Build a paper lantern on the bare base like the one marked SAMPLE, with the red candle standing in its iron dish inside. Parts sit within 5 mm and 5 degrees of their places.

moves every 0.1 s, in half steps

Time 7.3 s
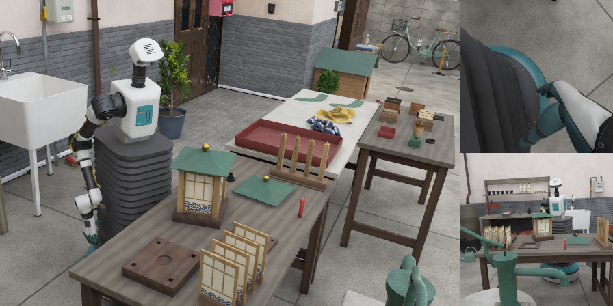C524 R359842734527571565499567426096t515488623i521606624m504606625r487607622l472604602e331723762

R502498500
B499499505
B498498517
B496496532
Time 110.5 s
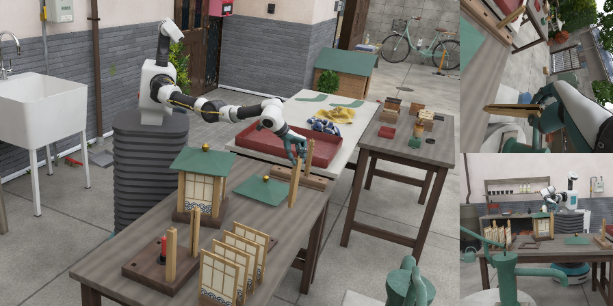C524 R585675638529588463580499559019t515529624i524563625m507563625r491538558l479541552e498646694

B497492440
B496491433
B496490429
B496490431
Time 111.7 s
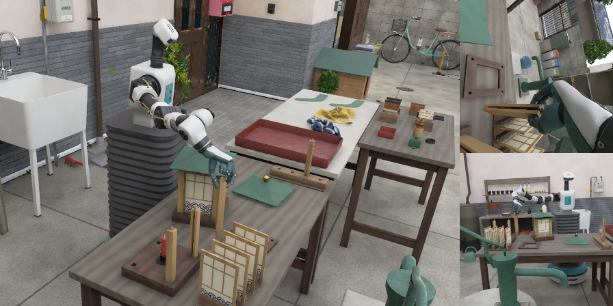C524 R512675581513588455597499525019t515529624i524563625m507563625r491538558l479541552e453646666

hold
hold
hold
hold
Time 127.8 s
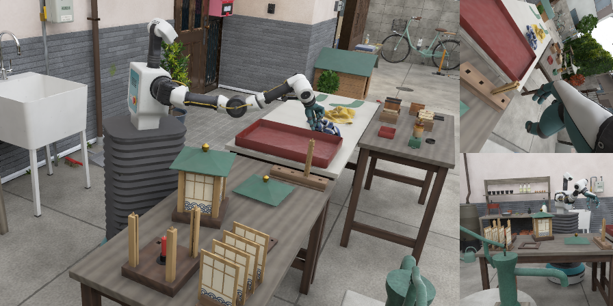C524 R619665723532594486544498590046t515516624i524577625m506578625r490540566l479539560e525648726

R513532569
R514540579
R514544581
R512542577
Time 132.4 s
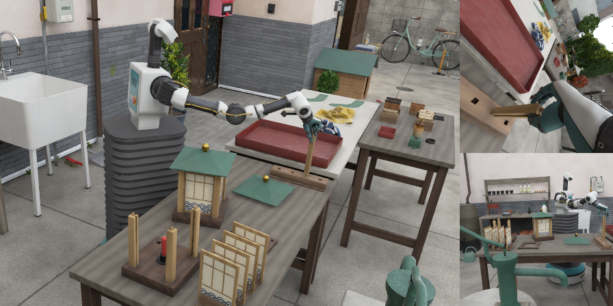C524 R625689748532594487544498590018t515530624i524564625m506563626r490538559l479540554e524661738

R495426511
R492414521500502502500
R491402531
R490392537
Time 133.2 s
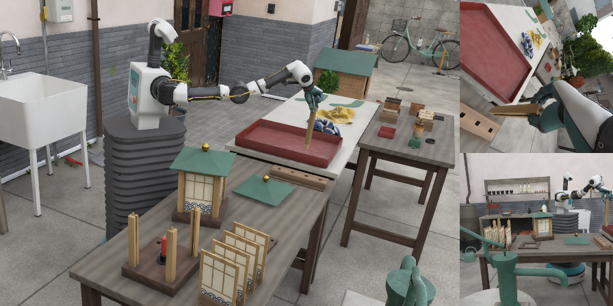C524 R622654758531594486545498589018t515530624i524564625m506563626r490538559l479540554e526637747

R483452516
R487464511
R491482507
hold
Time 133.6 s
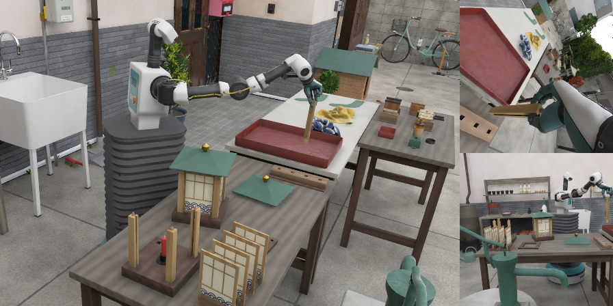C524 R621649760531594486545498589018t515530624i524564625m506563626r490538559l479540554e525633749

hold
hold
hold
B499499500
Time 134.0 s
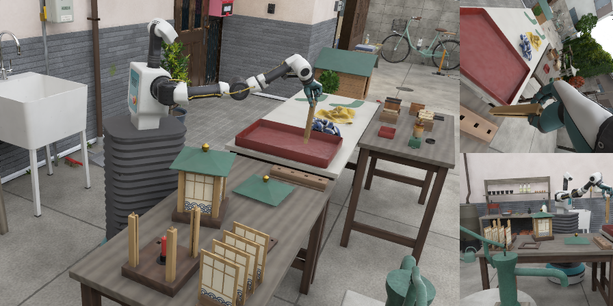C524 R621649760531594486545498589018t515530624i524564625m506563626r490538559l479540554e525633749

B496497500
B491494501
R492494497500500498500 B486490501
B481487501
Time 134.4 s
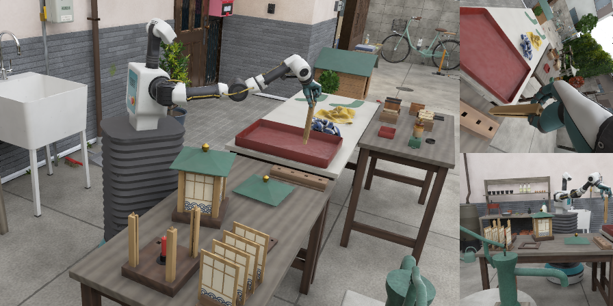C524 R619649756531594486545499589018t515530624i524564625m506563626r490538559l479540554e523634745

R492496497 B477483501
B473481501
B469478501
B466476502
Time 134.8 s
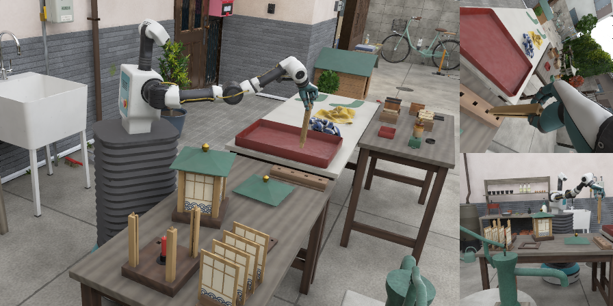C524 R613649745531594486545498589018t515530624i524564625m506563626r490538559l479540554e517634733

B464474502
B462473502
B459471502
B457469502
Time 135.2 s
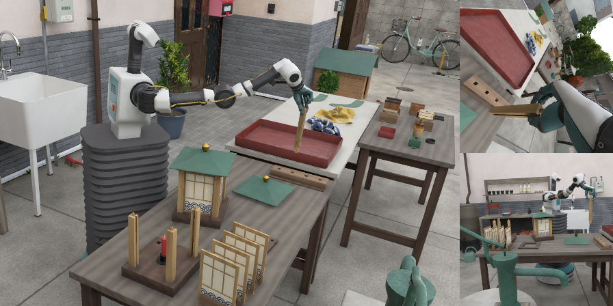C524 R602649726531594486544498590018t515530624i524564625m506563626r490538559l479540554e508634716

B456468502
B456469502
B456469502
B458470502
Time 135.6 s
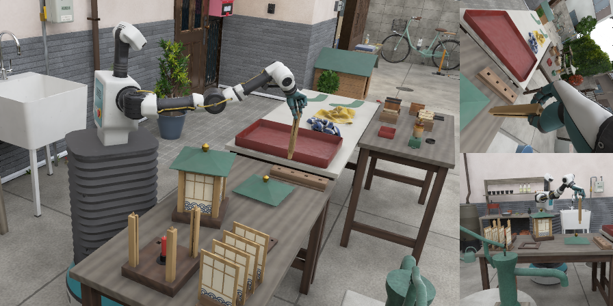C524 R592649705532594487544498590018t515530624i524564625m506563626r490538559l479540554e498634696

B458470502
B460472502
B462473502
B465475502
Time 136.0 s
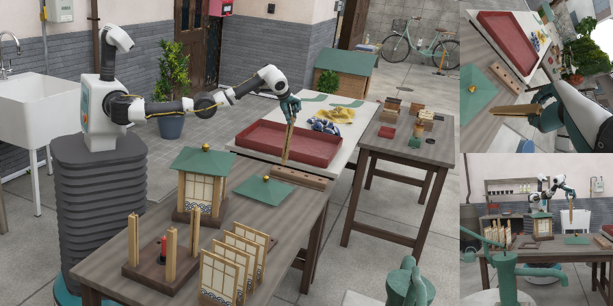C524 R582649688532594487543498590018t515530624i524564625m506563626r490538559l479540554e488634677

B469477501
B472480501
B476483501
B480486501
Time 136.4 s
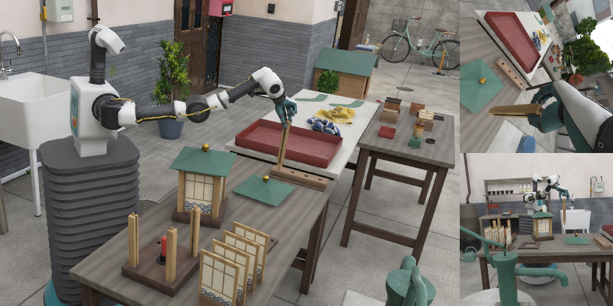C524 R576649676532594487543498590018t515530624i524564625m506563626r490538559l479540554e481634664

B484489501
B489492501
B494495500
hold
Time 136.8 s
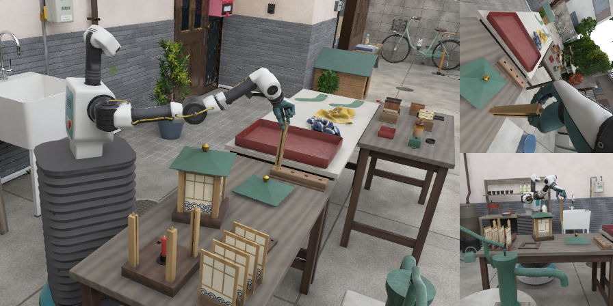C524 R574649671532594487543498590018t515530624i524564625m506563626r490538559l479540554e479634658

B497498501
B492495501
B486491501
B481488501
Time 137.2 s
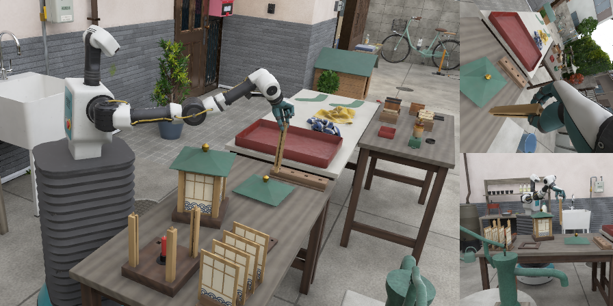C524 R572649668531594487542499591018t515530624i524564625m506563626r490538559l479540554e477634655

B476485501
B472482501
B468479502
B466477502
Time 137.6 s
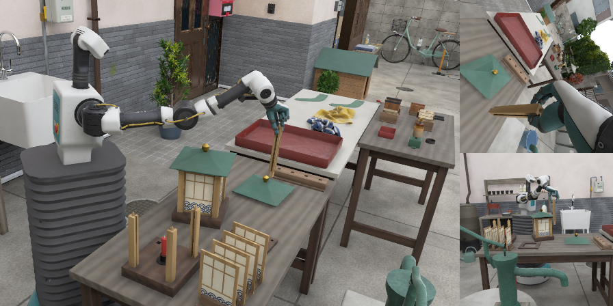C524 R565649655532594487542498591018t515530624i524564625m506563626r490538559l479540554e471634643

B463475502
B459474502
B457473503
B456471503
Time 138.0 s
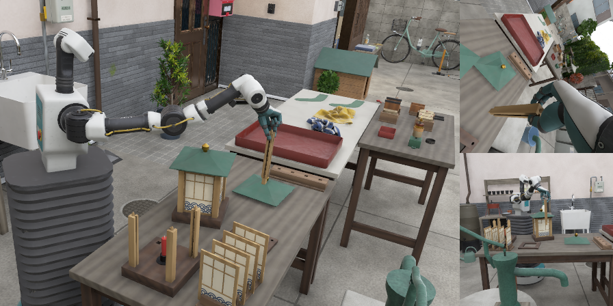C524 R555649638532594487541498591018t515530624i524564625m506563626r490538559l479540554e461634625

B455470503
B454470502
B454470502
B455471502
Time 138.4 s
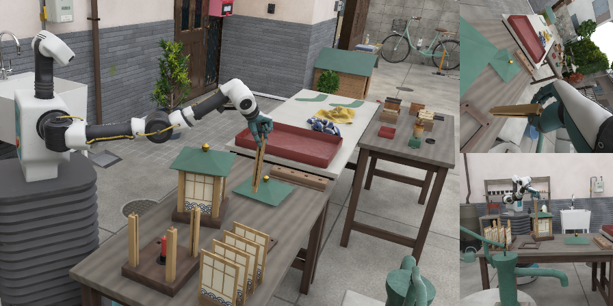C524 R544649618532594488541498591018t515530624i524564625m506563626r490538559l479540554e451634605

B456471503
B458472503
B461474502
B464477502
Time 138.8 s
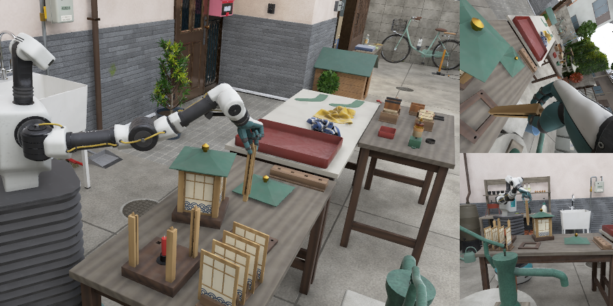C524 R535649600532594488540498592018t515530624i524564625m506563626r490538559l479540554e441634586

B467479502
B470481502
B475483501
B479486501
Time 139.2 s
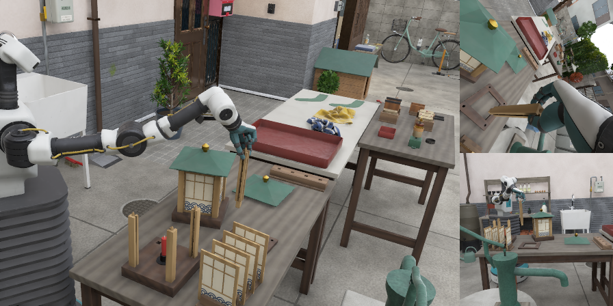C524 R528649588532594488539498592018t515530624i524564625m506563626r490538559l479540554e434634573

B483489501
B489493501
B494496500
hold
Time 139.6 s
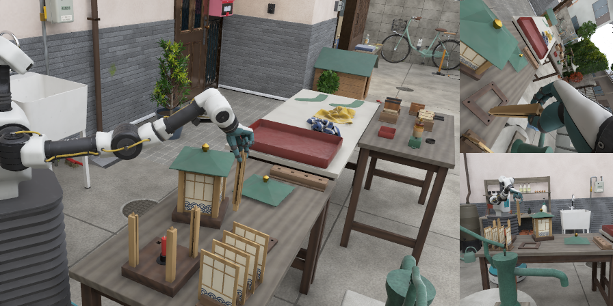C524 R526649584532594488539498592018t515530624i524564625m506563626r490538559l479540554e431634568

hold
hold
hold
hold
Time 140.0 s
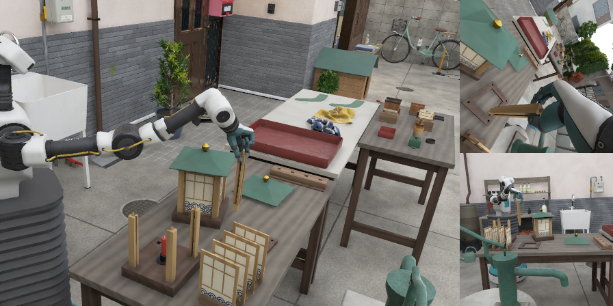C524 R526649585532594488539498592018t515530624i524564625m506563626r490538559l479540554e431634568

R488498505
R481504514
R474512523
R466516525
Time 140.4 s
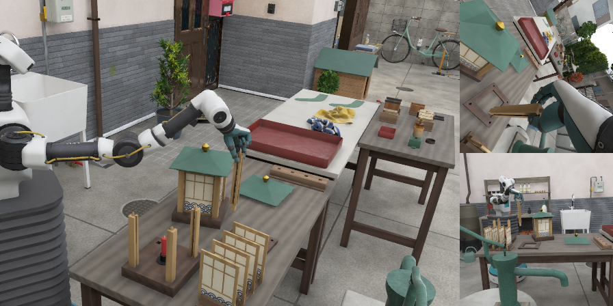C524 R523651587532594488539498592018t515530624i524564625m506563626r490538559l479540554e432641568

R453522533500502500500
R437528538500506500500
R422536546500506500500
R414540547500506500500
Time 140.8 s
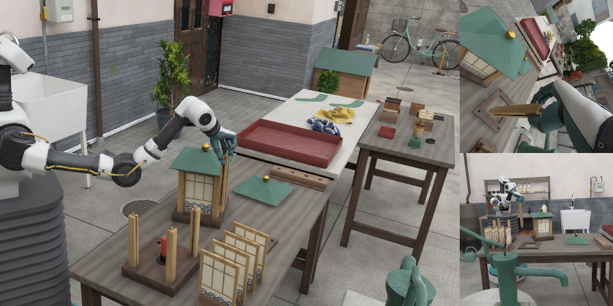C524 R510658595533594487542498591018t515530624i524564625m506563626r490538559l479540554e429661571

R402548542500506502500
R391556533498506504500
R381562516500504502500
R379560494502502498500
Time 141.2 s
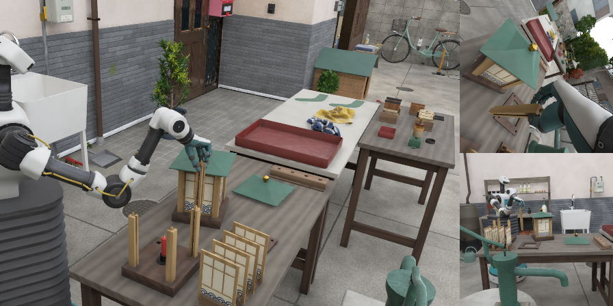C524 R488670600532594486545498589018t515530624i524564625m506563626r490538559l479540554e420683572

R379554474504498496500
R380546462506496495500
R393534454
R407524451500498502500
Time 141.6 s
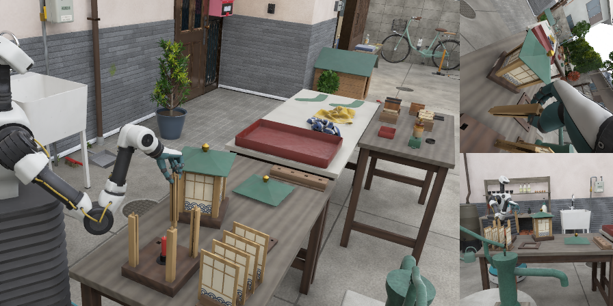C524 R465679592535593489544494590018t515530624i524564625m506563626r490538559l479540554e408702558

R425520453496498504500
R446516457495500507500
R467518471497502506500
R484522485
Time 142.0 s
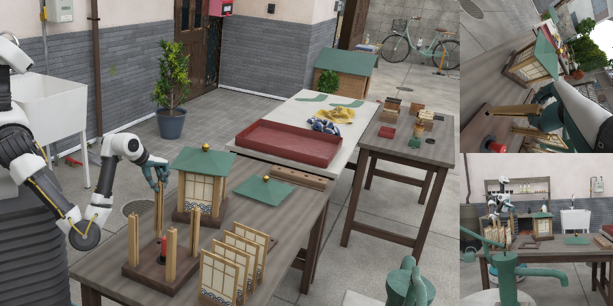C524 R455684584532594487544497590018t515530624i524564625m506563626r490538559l479540554e404704537

R494516499498502502500
R498506502
R498498504500500500500
hold
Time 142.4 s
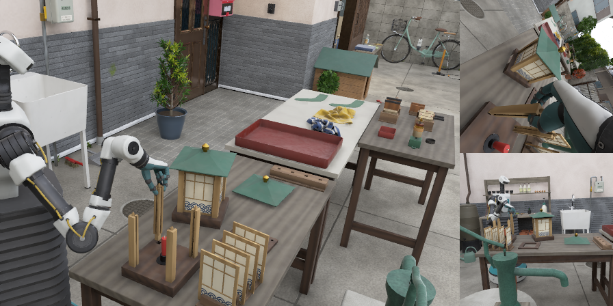C524 R455686584531594486545498590018t515530624i524564625m506563626r490538559l479540554e402705535

hold
hold
hold
R498496504
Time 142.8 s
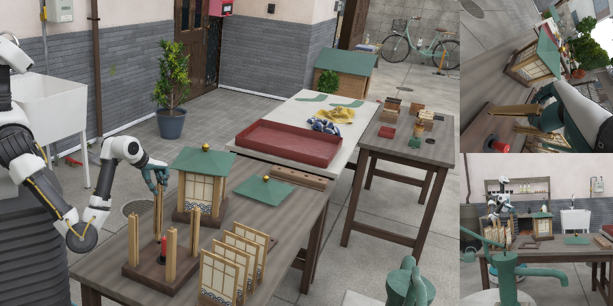C524 R455686584531594486544498590018t515530624i524564625m506563626r490538559l479540554e402705534

R500496504
hold
hold
hold
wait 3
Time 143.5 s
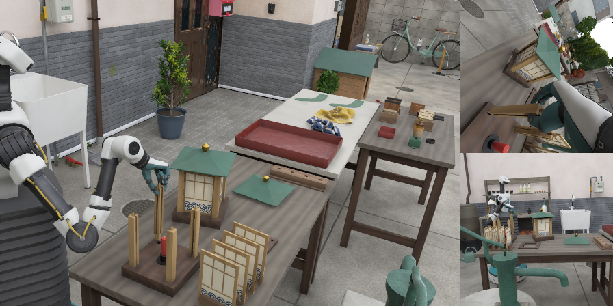C524 R456686584531594486544498590018t515530624i524564625m506563626r490538559l479540554e402705535

R498498502500498500500
R500502500500496500500
R502504498500494500500
R502506496
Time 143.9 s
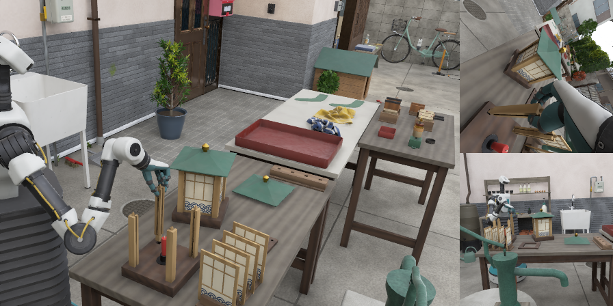C524 R456687583532594487542498591018t515530624i524564625m506563626r490538559l479540554e402704531

R500508498
R498508502500498500500
R498508504
R498508502
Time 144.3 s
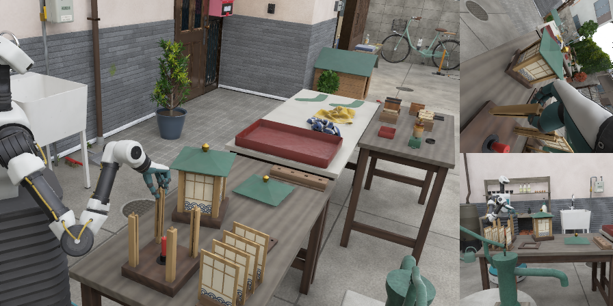C524 R457689583532594488541498591018t515530624i524564625m506563626r490538559l479540554e401703528

R496508502
R496506502
R494506505498500498500
R495508507
